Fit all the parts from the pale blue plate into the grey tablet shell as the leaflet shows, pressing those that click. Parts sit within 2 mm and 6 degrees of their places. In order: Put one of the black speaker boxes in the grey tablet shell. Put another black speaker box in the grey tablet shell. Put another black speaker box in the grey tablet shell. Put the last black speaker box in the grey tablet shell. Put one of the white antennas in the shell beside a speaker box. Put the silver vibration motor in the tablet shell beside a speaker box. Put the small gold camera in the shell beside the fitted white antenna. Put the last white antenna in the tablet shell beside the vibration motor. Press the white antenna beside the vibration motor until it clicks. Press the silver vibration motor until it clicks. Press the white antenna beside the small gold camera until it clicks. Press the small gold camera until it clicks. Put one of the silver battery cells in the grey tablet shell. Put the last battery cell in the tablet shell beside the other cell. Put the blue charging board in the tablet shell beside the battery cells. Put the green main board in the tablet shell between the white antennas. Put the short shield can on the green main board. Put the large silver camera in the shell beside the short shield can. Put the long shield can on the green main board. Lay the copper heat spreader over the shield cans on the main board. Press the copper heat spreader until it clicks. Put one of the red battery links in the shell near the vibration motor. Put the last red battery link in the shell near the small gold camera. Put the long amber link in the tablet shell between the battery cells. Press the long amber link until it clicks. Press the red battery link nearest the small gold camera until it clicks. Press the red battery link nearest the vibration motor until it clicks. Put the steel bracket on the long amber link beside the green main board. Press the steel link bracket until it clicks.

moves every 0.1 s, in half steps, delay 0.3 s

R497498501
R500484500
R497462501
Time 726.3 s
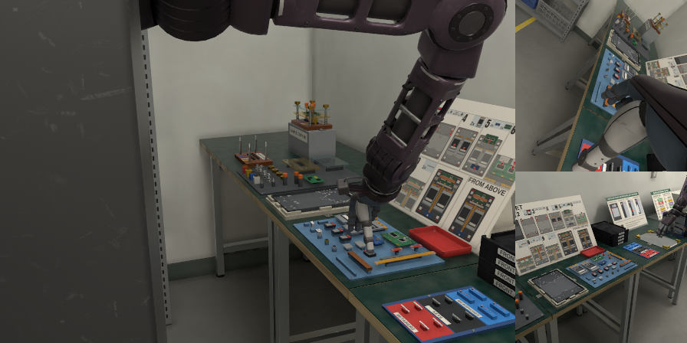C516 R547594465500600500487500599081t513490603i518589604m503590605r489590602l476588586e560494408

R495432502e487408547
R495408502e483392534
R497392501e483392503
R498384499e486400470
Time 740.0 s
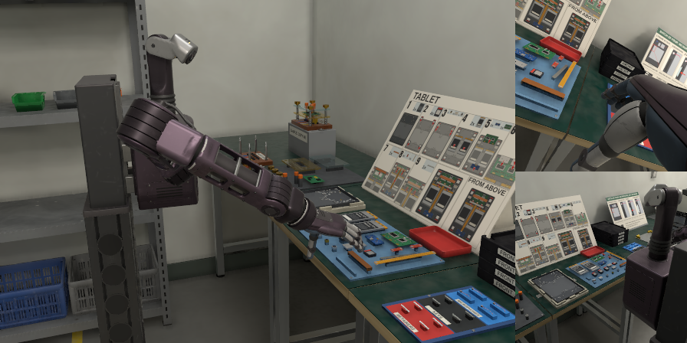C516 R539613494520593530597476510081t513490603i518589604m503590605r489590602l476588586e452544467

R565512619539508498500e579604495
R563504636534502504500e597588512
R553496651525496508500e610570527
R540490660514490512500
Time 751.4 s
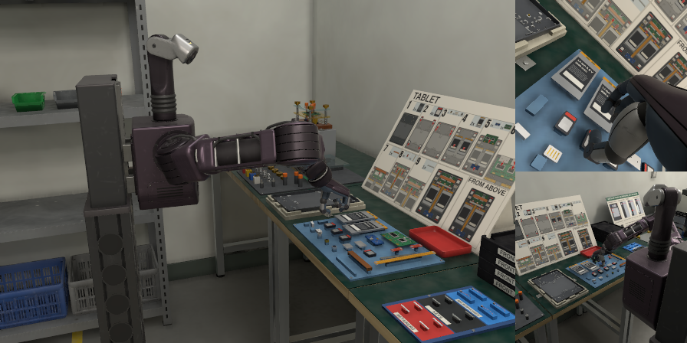C516 R550627574499600503594500533018t514519591i514561592m506537560r492535553l482533549e519559503

hold
hold
hold
R499506502
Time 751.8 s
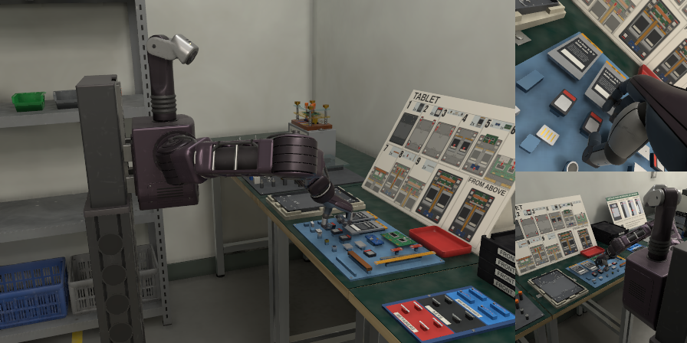C516 R551634570499600504594500534020t514517590i514562592m506537562r492534555l482533550e518564498

R499512502502500501500
R499514502
R499510502
R499506502
hold
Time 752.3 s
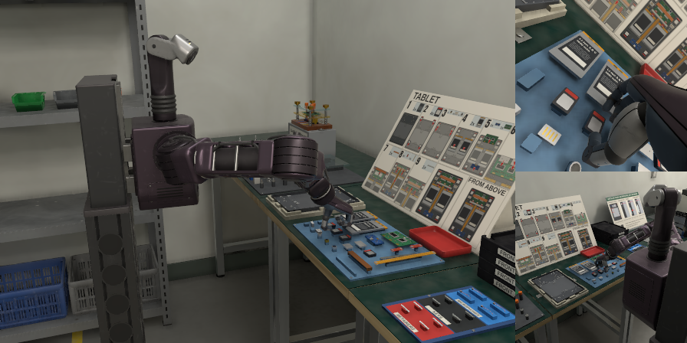C516 R551635570498600504594500534019t514517590i514561592m506537562r492534555l482533550e518565498

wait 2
Rt501505500i501495500
hold
Ri500495500
Rt500501500i500495500
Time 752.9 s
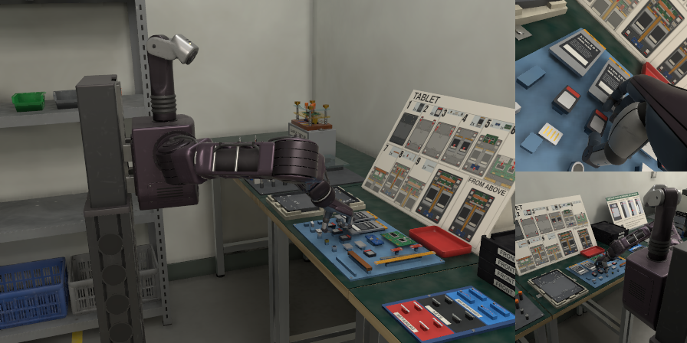C516 R551637570498600505594500534019t514517590i514561592m506537562r492534555l482533550e518566498

Rt499500499i500498499
Rt500502499i501496498m500500498r500500498l501500498
R499496502m500500497
R499484502t501505499i501495499r500500497
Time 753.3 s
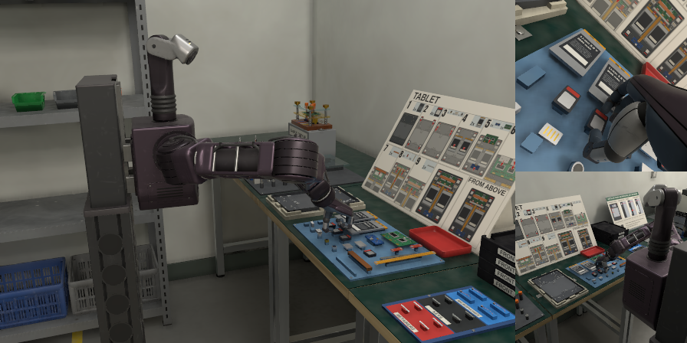C516 R551637570498600505594500534014t514520591i514557592m506537562r492534555l482533550e518566498

R500472509t500505498m500500497l500500498
R503462520501502498500r500500498
R513466545500502496500m500500497r500500498l500500498
R524480575501500494500e532484568
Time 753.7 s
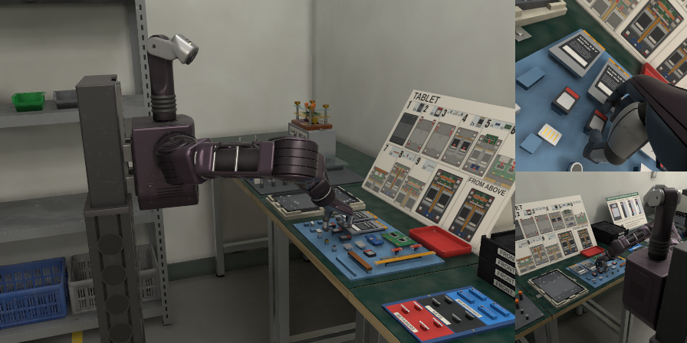C516 R551636570498600505594500534014t514520591i515556592m506537559r492534553l482533548e518565498

R532494600503500495500i501494497m500500498r500500498l500501498e540492593
R535500608504500493500e537502602
R533500607504500493500
R533498607504500493500m500501499r499501499l500501499
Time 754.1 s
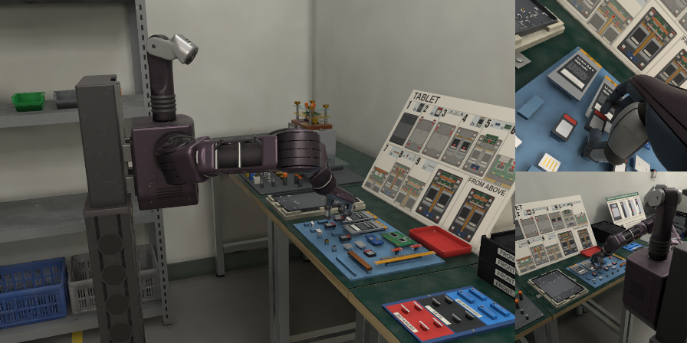C516 R554630578501600505594498533013t514521591i515557593m506537556r492533551l482533546e521562505

R532498609504500493500
R534500609503500490500e510516599
R534500605503500490500e504518598
R531500597505500491500r500501499e497516593
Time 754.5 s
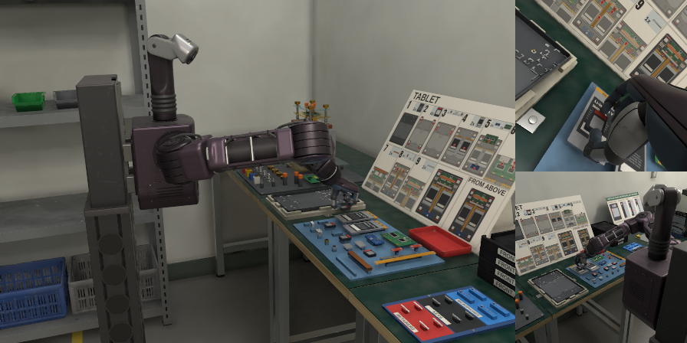C516 R560630597504600507594494533013t514521591i515557592m506537555r492533549l482534544e528563526

R523504577e495522572
R515514550503500495500e495522549
R507518526
hold
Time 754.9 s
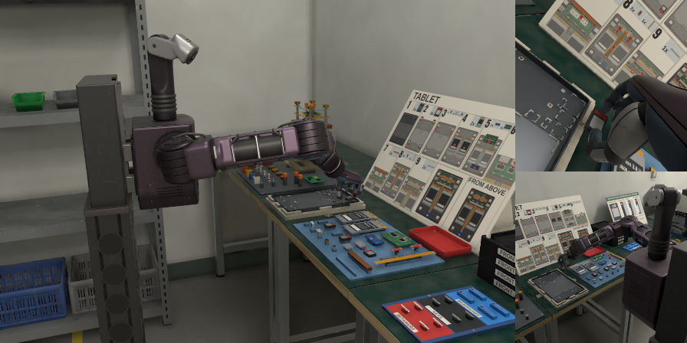C516 R568630621509599509594488533014t514521591i515557592m506538554r491535549l482535544e529566546

hold
hold
hold
hold
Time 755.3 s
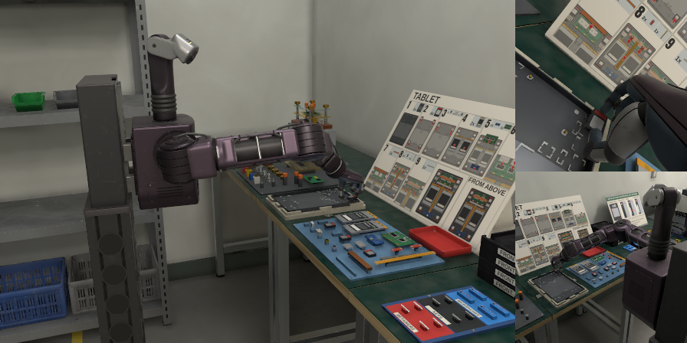C516 R570633628511599510594486533014t514521591i515557592m506538554r491535548l482535544e528570553

hold
R498498499
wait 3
R497502501504500500500
R497508501509500500500
R496510498509500500500
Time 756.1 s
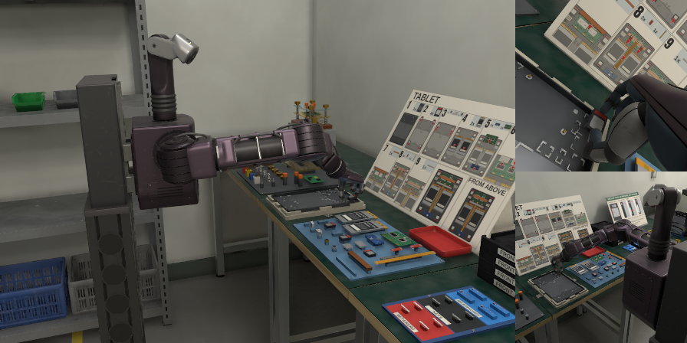C516 R570633627511599510594486532014t514521591i515557592m506538554r491535548l482535544e528570553

R498510499505500498500
R497510501
R497508501
R497504501
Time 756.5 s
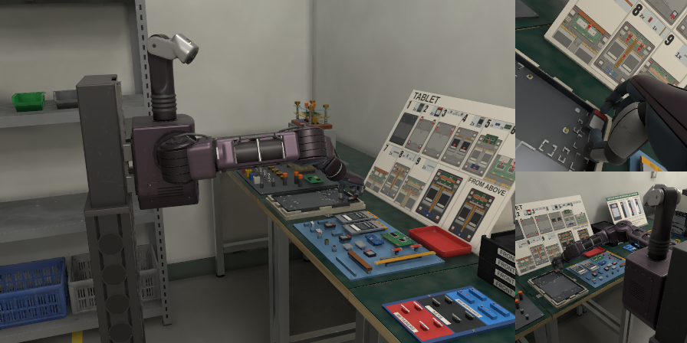C516 R570634627511598515594484532014t514521591i515557592m506538554r491535548l482535544e529571551

hold
hold
Rt500503499i500495498
Rt500501500i500498500
Rt500499500i500501500
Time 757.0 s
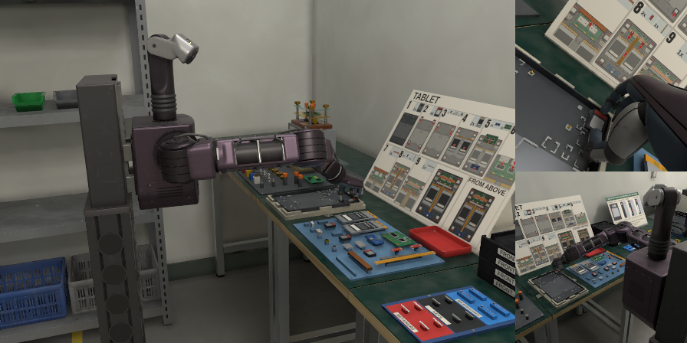C516 R570636627512598516593484532014t514521591i515557592m506538554r491535548l482535544e529573551

Rt499496500i500504500
Rt500495501i500505500
Rt500497500i500504500m500499503r500500501l500499502
Ri500502499m500499504l500498502
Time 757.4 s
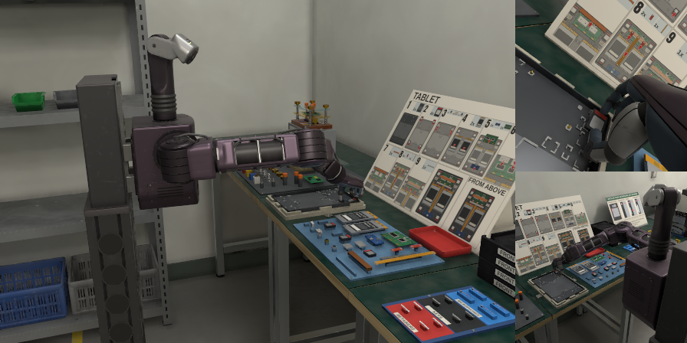C516 R570636627512598516593484532014t514521591i514557593m506538554r491535548l482535544e529573551

Rm500499504r500500502l501498502
R498496499m500500503l501499502
R496482494t500501500m500500503r500498503l501499502
R494468481499500502500m500500503r500498503
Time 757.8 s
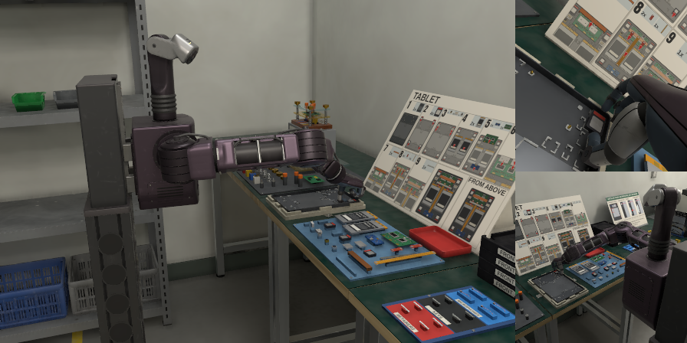C516 R570636627512598516593484532020t514517591i514562592m506537557r491535549l482534545e529573551

R487472451498500504500i499500500r500498503l500500501
R480488420497500505500r500500502l500500501e503474423
R476498398495500506500l500500501e500478408
R475500391495500506500r500500501l500500501e494478402
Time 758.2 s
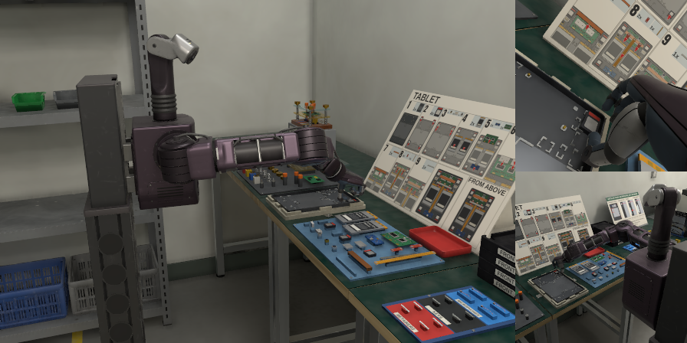C516 R570633626512598515594484532020t514517591i514562591m506536561r492533552l482532547e529571548

R473500390495500506500r500500501l500500501
R472500391494500508500
R472500391494500508500r500501501
R473500390494500508500l500501501e467488402
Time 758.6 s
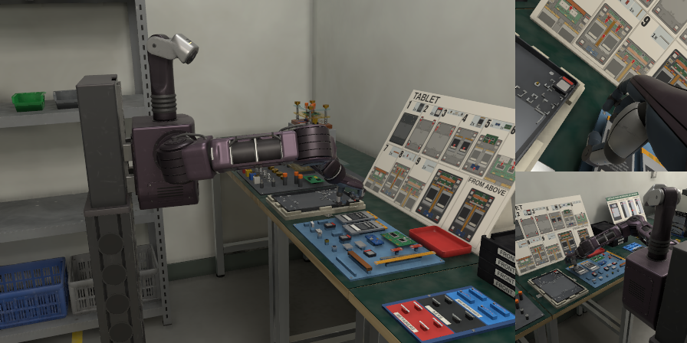C516 R566631607508599513594488532019t514518591i514562591m506536562r492533554l482532548e529566531

R474500392494500508500e461486406
R474500392494500508500e454488409
R475500400494500508500
R479500410495500506500
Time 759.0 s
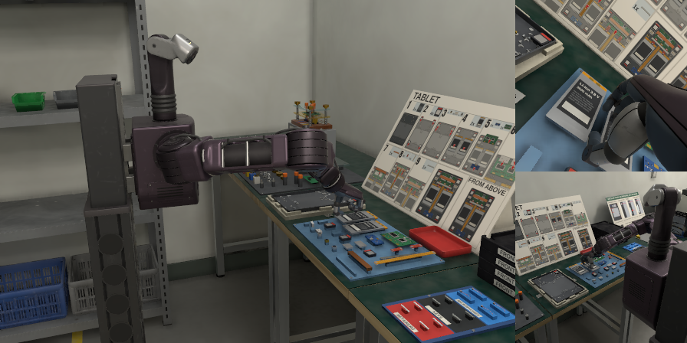C516 R561631584504599510594493532019t514518591i514562591m506536562r492534555l482532549e524564511

R484510435495500504500e461524440
R490520463
R496518487
hold
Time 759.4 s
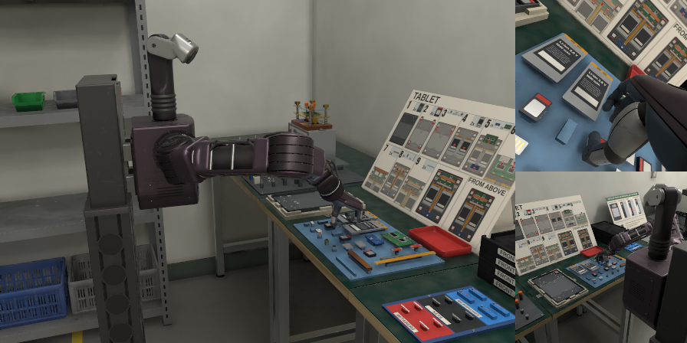C516 R556631566500600507595498532019t514518591i514562591m506536562r492534555l482533550e515563493

hold
hold
R497504501
R497510501
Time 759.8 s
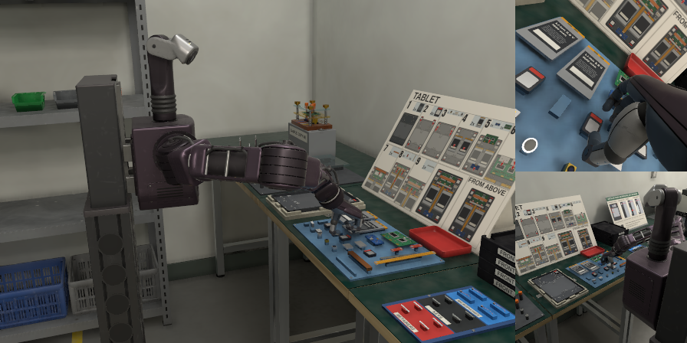C516 R555634559498600505595500532019t514518591i514562591m506536562r492534555l482533550e512567489

R497514501
R499512502
hold
R499502502
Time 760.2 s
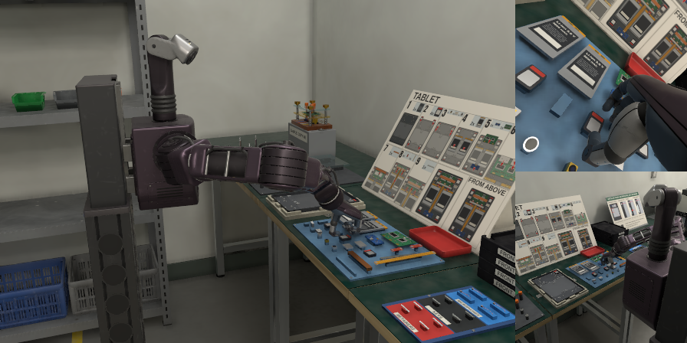C516 R555635559498600505595500532019t514518591i514562591m506536562r492534555l482533550e512567489

hold
hold
Rt500505500i500495500
hold
Ri500495500
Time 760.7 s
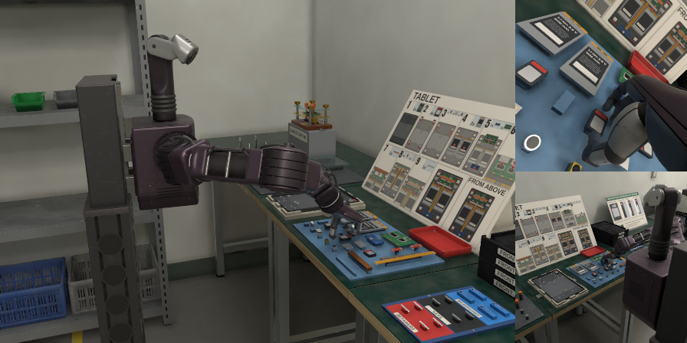C516 R555637559498600505595500532019t514518591i514562591m506536562r492534555l482533550e512568489

Ri500495500
Rt500499499i501498499
R497500501t500502498i501496498m500500498r500500498l501500498
R497494501m500500497
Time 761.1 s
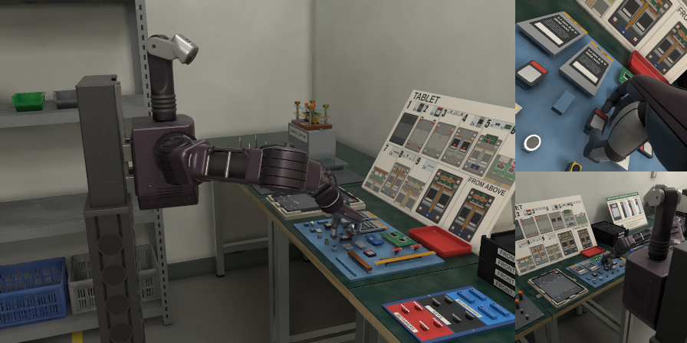C516 R555637559498600505595500532013t514521591i514558592m506536562r492534555l482533550e512568489

R497484501t500505499i500496499r500500497
R499472511m500500497l500500498
R501462525r500500498
R502466553499500497500m500500497r500500498l500500498
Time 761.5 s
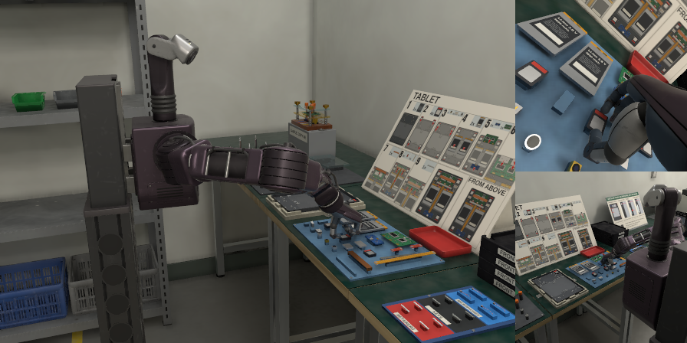C516 R555636559498600505595500532014t514521591i515557591m506536560r492534554l482533548e512568489

R505482583500500496500
R504496606m500500498r500500498l500501498e554490588
R504500615502500496500e552494601
R505498617503500495500e545500602
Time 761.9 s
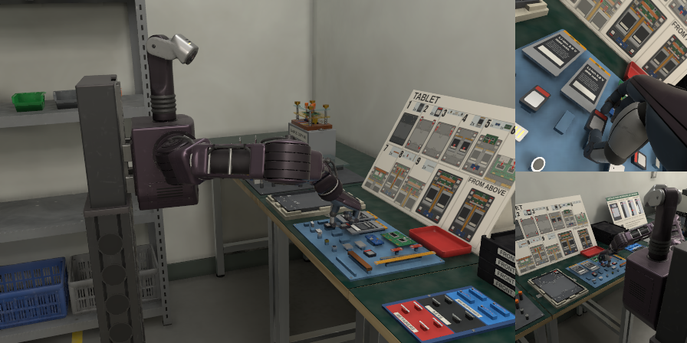C516 R555630563499600505595500532013t514521591i514557592m506537557r492534551l482533547e514565492

R505500617503500495500e537506607
R503498616503500495500t501505498m500501499r500501499l500501499e529506609
R503500616503500495500e520506605
R504498615504498493500e513512606
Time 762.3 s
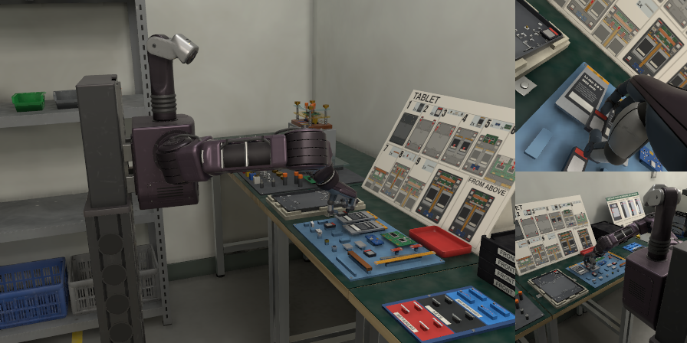C516 R556630589502600506595497532013t514521591i514557592m506536555r492534549l482534545e524564512

R504500615e506516607
R504498615503500495500e498514605
R504498615503500495500e490514607
R504498615502500492500
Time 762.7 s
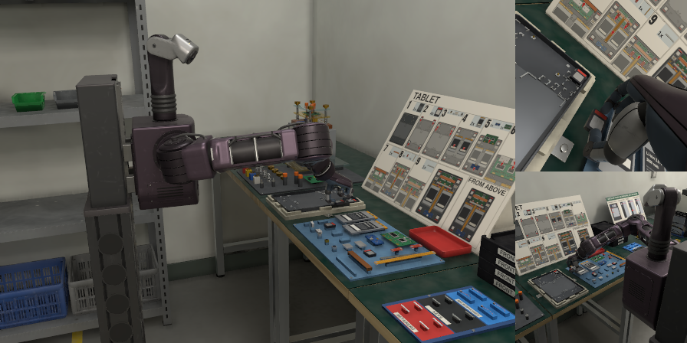C516 R558630612505600507594493533014t515521591i514557592m506537554r492535549l482535544e529565534

R503498616502500492500
R503498612504500493500e470546602
R505498604
R505506581503500495500
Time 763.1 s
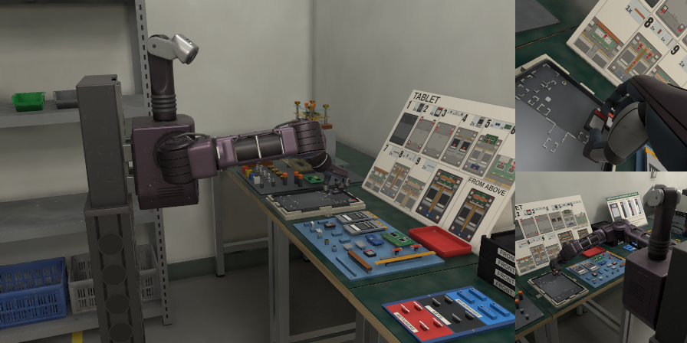C516 R559630635508599508594490532014t515521591i514557592m506537554r492535549l482535544e527568556

R503514555e469560547
R502518528e483556525
Re494532508
hold
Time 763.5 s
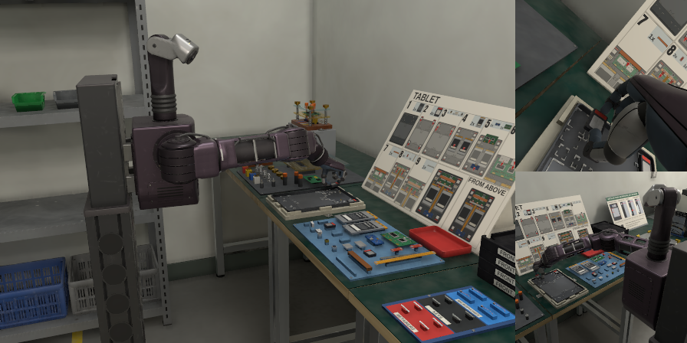C516 R560630653510599510594487532014t515521591i514557592m506537554r492535549l482535544e520576575

hold
hold
hold
hold
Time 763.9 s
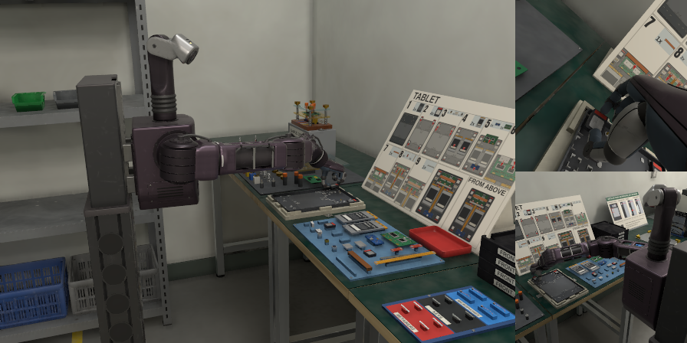C516 R560633657511599510594486532014t515521591i514557592m506537554r492535549l482535544e518583579

R500502500503498504500
R500504500507498508500e504516488
R501506498510498512500
R501506498511496510500
R500506500507496508500
R498506499
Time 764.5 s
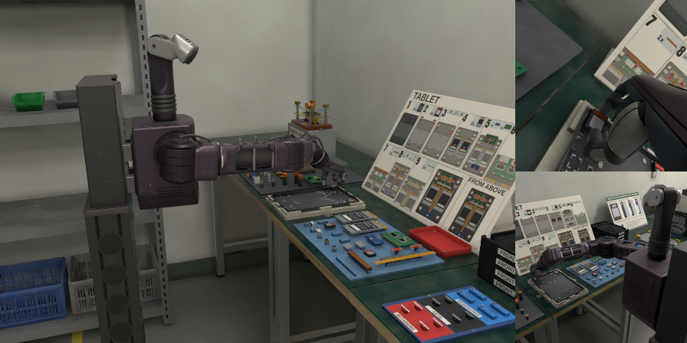C516 R560633657509599512594488533014t515521591i514557592m506537554r492535549l482535544e518585578

R498508499
R498508499
hold
Rt499504499i501495498r500501499
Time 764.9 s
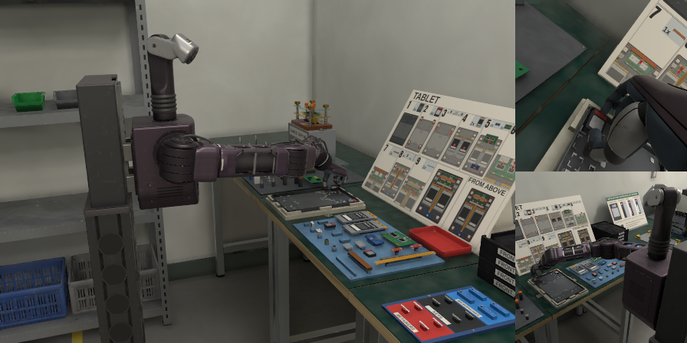C516 R560635657502598517594492534014t515521591i514557592m506537554r492535549l482535544e519587576

hold
hold
Rt500502499i500498499
Rt500500499i500500501r500499500
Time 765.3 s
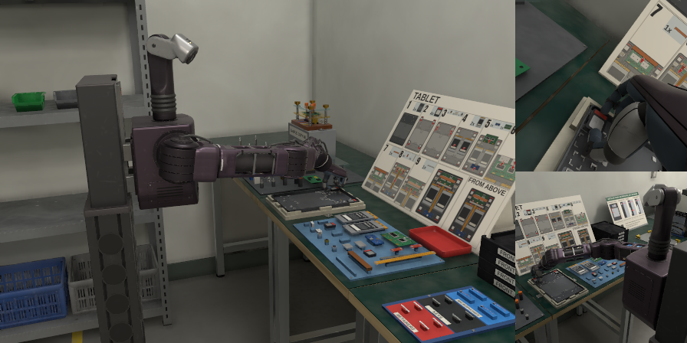C516 R560636657503598517594491534014t515521591i514557592m506537554r492535548l482535544e519587576

Rt500498500i500502501
Rt500498500
R497492496500502500500t500499500
R497476492500506500500i499502500
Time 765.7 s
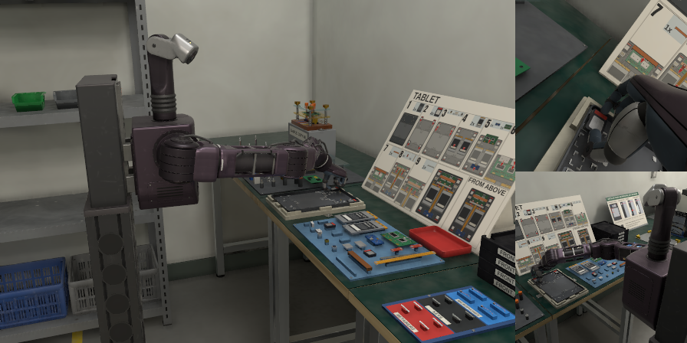C516 R560636657503598517594492534014t514520591i514556591m506537554r492535548l482535544e519587576

R494470477501514503500m500500501r500500501l500500501
R489480456499524502500m500499504r500500503l500498502
R486492439498534504500t500501500m500500505l500499502
R485498432498538504500m500500505r500499505l501498503e519488463
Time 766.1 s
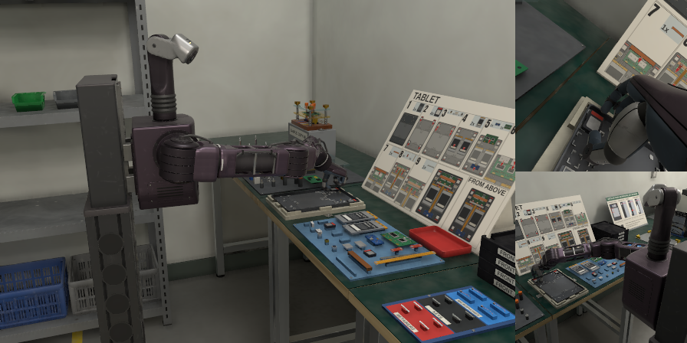C516 R560634656503598517594492532017t514519591i514558592m506537554r492535548l482535544e520586575

R485498432498540504500m500500504e517472466
R485500432498542504500r500500504l501499502e514458473
R485500436497542505500m500500502r500500502e509444482
R486498435495542504500l500500501
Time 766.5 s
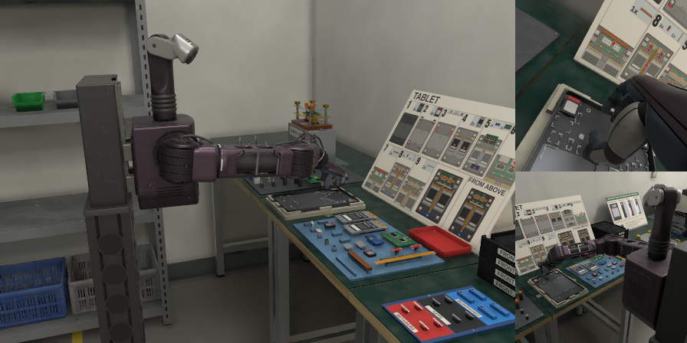C516 R558632645504599517599494512016t514519591i514559591m506537559r492534551l482533546e523585567

R486498435495542504500l500500501e498422495
R486496435497540505500l500500501e495422497
R486498435497542505500l500500501e491432504
R487498437495542504500e490446502
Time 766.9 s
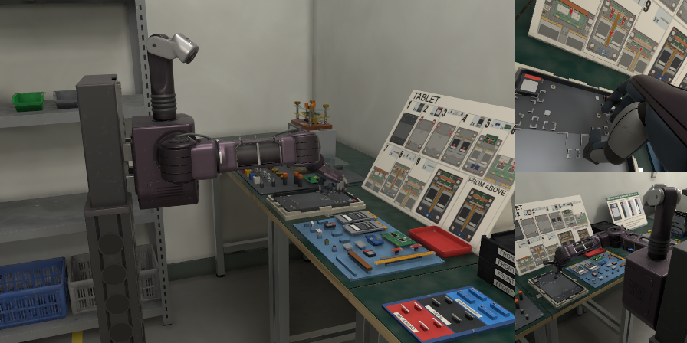C516 R556632632506599514599496484016t514520591i514559591m506537562r492534555l483532548e526575563

R487498437496542503500e489450499
R486498439496540503500e489456499
R485498436497540505500e490460497
R487498437497542505500e492466494
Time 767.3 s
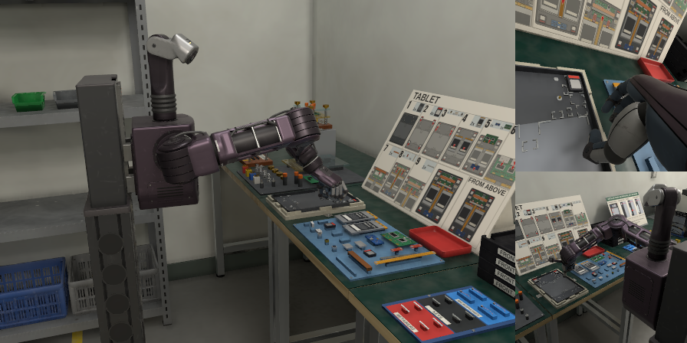C516 R553632619507599511590498456015t514520591i514559591m506537562r492533555l482532549e524561562

R486500435497542505500e494472490
R486500435496542503500e495476488
R486498435496540503500e497478485
R487498433498542504500e498478481
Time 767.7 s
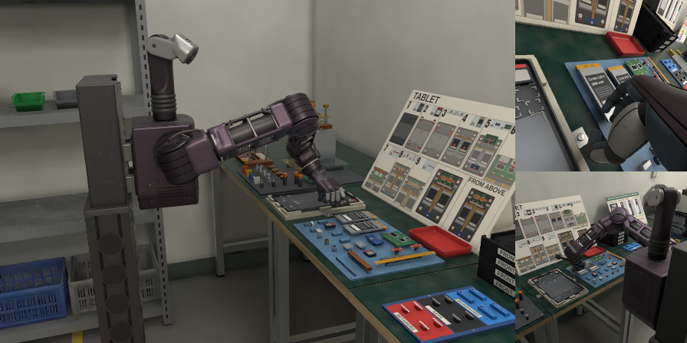C516 R551631606507599508574500433015t514520591i514559591m506537562r492533555l482532549e523553561

R486498435497540505500e496476482
R485498436497536505500e494476486
R488504449498530504500e497486487
R492514467499520502500
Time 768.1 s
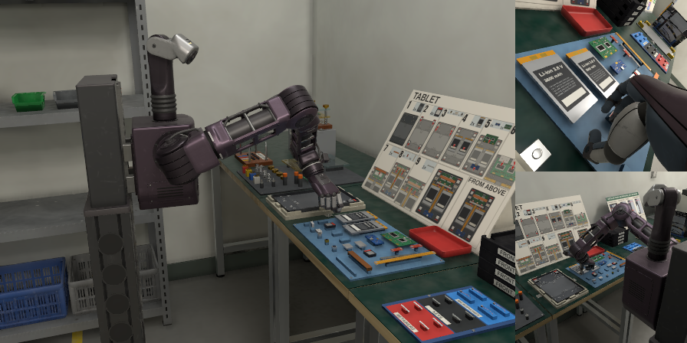C516 R549632592507600505552500415015t514520591i514559591m506537562r492533555l482532549e522548558

R496518482497510501500
hold
hold
hold
